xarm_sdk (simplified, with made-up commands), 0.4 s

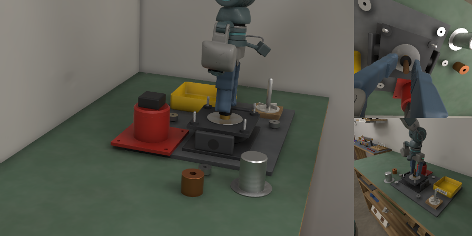R 579 120 96, -4 13 -99, -28 95 14, 36. Camera 40 1086 488, 53 -77 -36, -82 -58 4
arm.set_servo_cartesian([578.7, 120.1, 96.4, 172.2, -0.2, -163.3])
arm.set_gripper_position(343)

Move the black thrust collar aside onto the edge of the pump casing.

arm.set_servo_cartesian([579.3, 117.6, 83.5, 172.2, 0.1, -163.5])
